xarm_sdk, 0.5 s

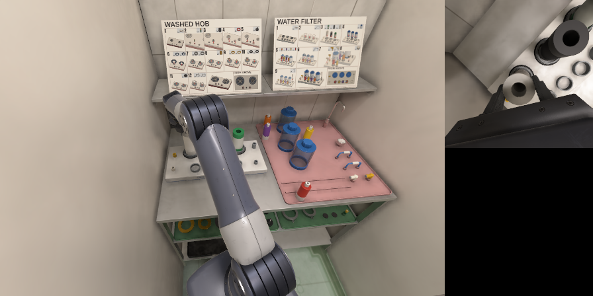R 696 -20 162, 17 -19 -97, -74 -67 0, 57. Base. Camera 16 119 738, 64 -30 -70, -43 -90 0
arm.set_servo_cartesian([696.3, -20.0, 162.1, 179.8, -15.0, -47.6])
arm.set_gripper_position(441)
base.move(0.0, 0.0, 0.0)

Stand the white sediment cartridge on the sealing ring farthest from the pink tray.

arm.set_servo_cartesian([696.0, -19.7, 151.2, 179.8, -15.1, -47.3])
arm.set_gripper_position(366)
